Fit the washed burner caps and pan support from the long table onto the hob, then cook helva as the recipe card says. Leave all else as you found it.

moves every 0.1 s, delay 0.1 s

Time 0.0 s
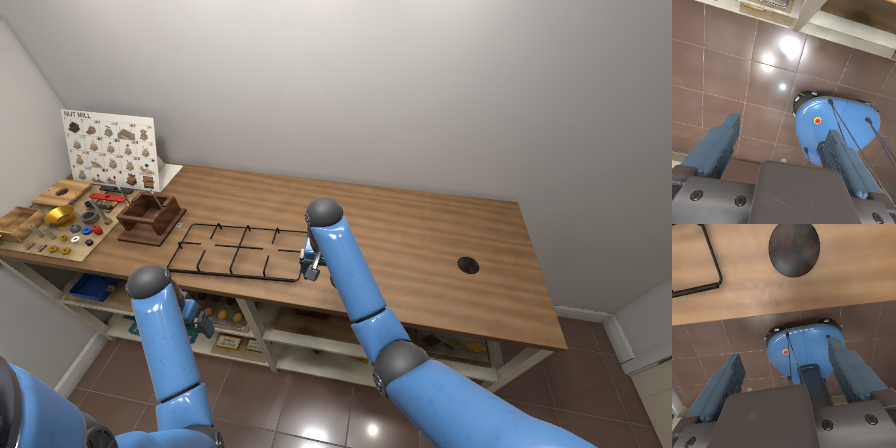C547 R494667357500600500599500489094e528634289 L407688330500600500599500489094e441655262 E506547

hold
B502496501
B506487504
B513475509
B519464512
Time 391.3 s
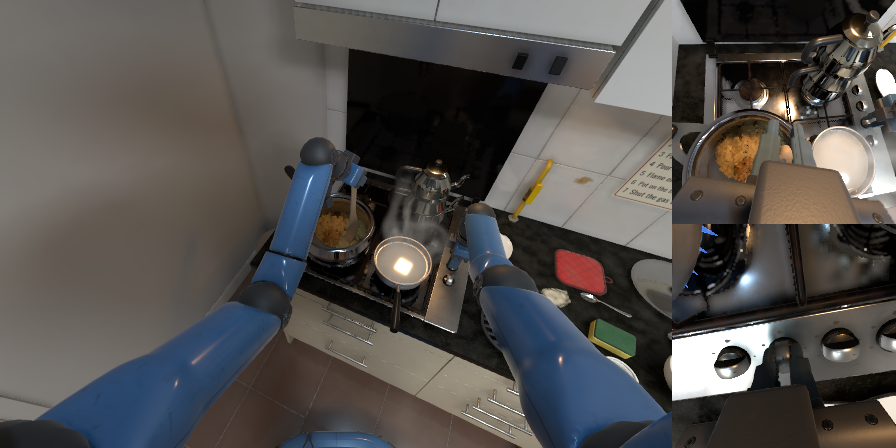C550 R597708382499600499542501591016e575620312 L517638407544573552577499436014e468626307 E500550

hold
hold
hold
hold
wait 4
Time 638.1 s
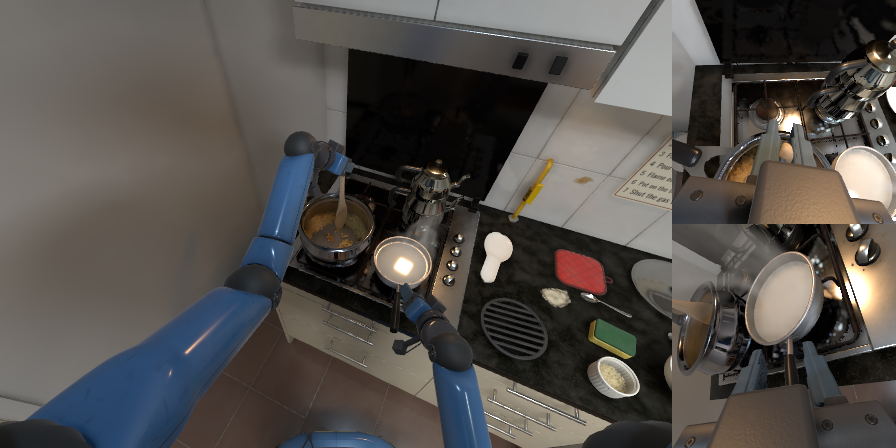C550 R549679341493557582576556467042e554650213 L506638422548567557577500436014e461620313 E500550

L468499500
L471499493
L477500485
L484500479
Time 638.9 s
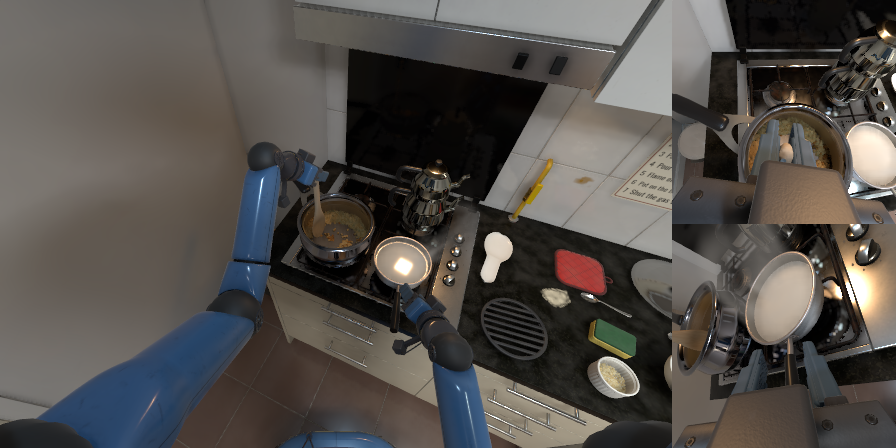C550 R550679341493557582576556467042e554650213 L493637408548567557577501436014e455633303 E500550

L520500478
L523500483
L524499490
L522500495
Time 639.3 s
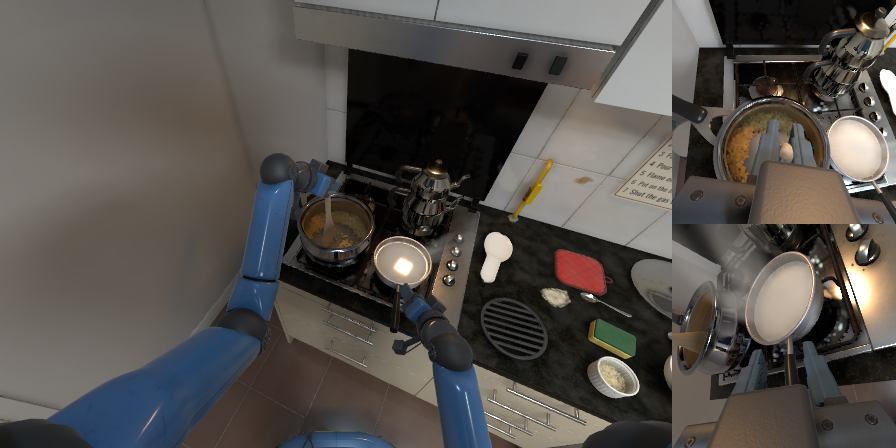C550 R549679341493557582576556467042e554650213 L502637400547567557577500436014e458636298 E500550

L519500501
L515500505
L511499508
L507499510
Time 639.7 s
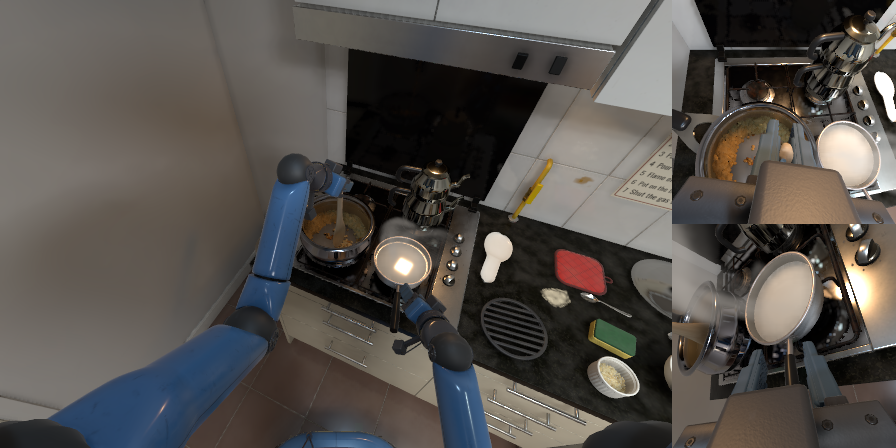C550 R549679341493557582576556467042e554650213 L509638402547567557577500436014e462634300 E500550

L504499511
L502500510
L499499510
L498500510
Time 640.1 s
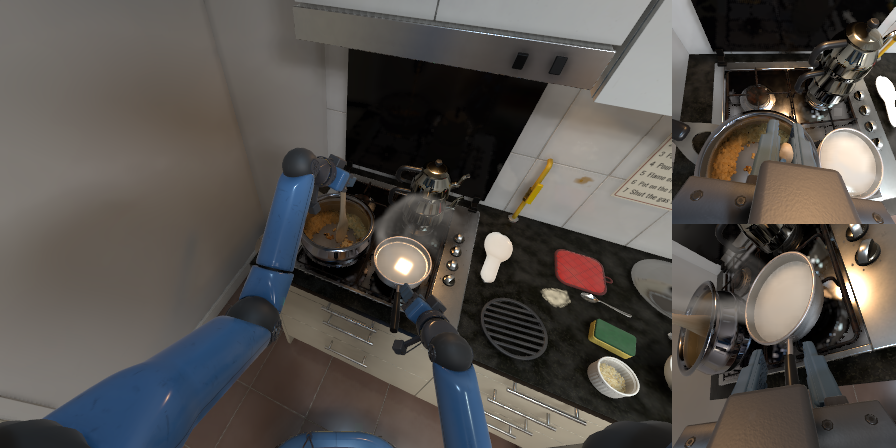C550 R549679341493557582576556467042e554650213 L510638407548567557577500436014e462631303 E500550

L497499511
L495499511
L492500512
L490500513
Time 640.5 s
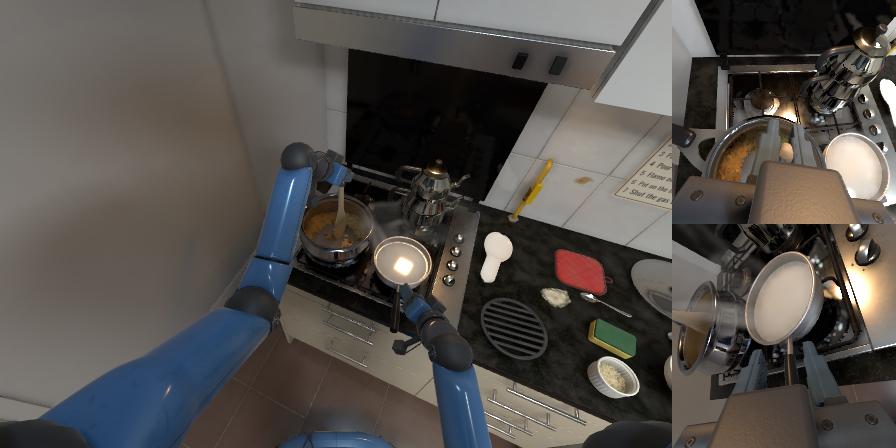C550 R549679341493557582576556467042e554650213 L508638412548567557577500436014e462628306 E500550

L487499512
L483499510
L480499507
L479499503
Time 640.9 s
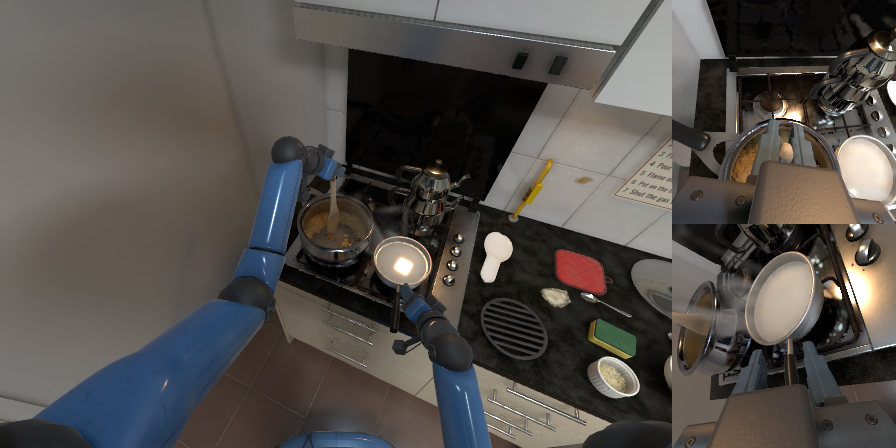C550 R549679341493557582576556467042e554650213 L500637417548567557577500436014e459626309 E500550

L479500497
L480500491
L485499485
L491499479
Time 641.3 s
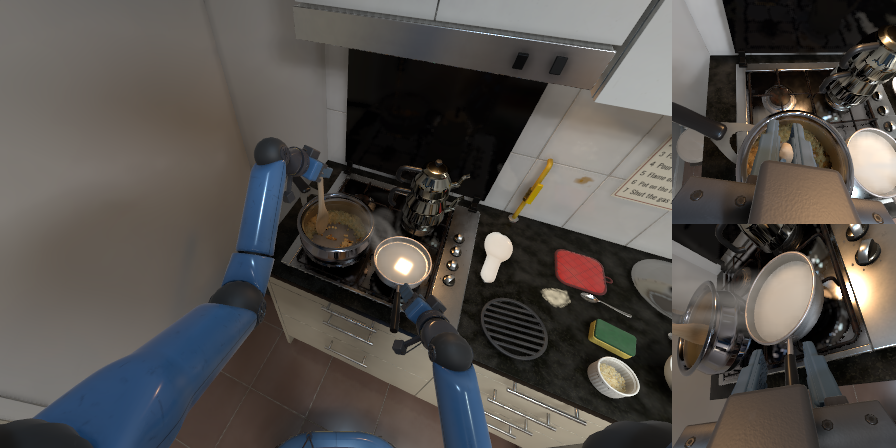C550 R549679341493557582576556467042e554650213 L493637413548567557577500436014e455629306 E500550

L499500474
L506500471
L515500471
L522500473
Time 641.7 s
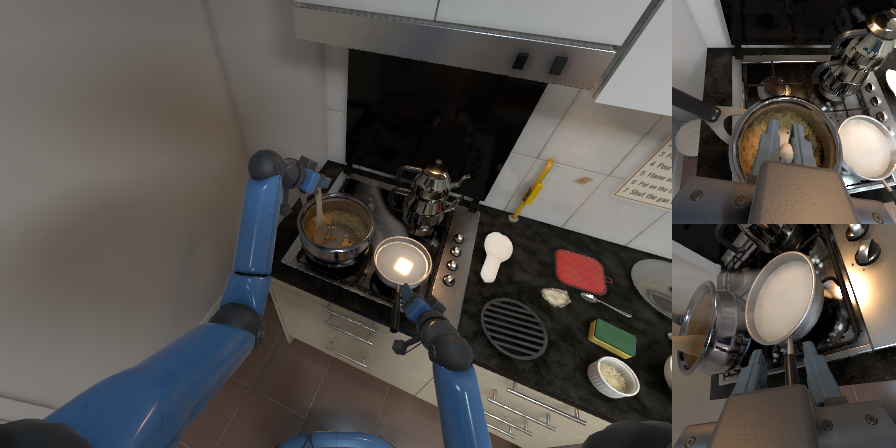C550 R550679341493557582576556467042e554650213 L495637401548567557577501436014e455636298 E500550

L528500477
L532500482
L534500489
L533500496
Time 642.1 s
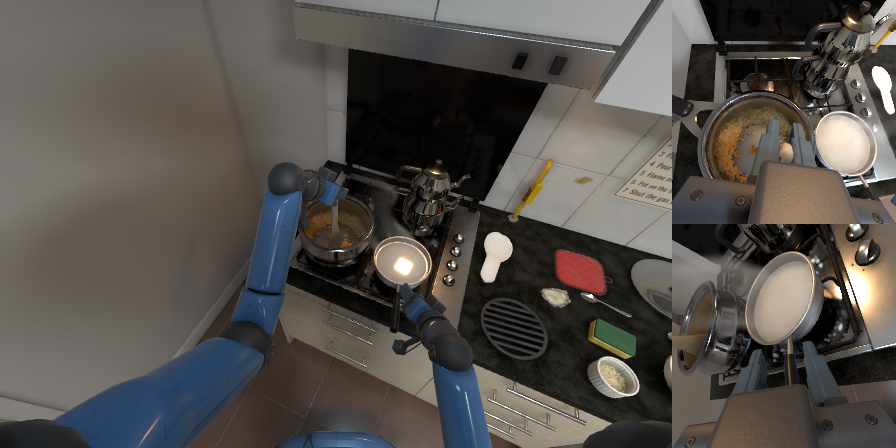C550 R549679341493557582576556467042e554650213 L508637393547567557577500436014e461639293 E500550

L530500504
L527499512
L520499520
L513499525
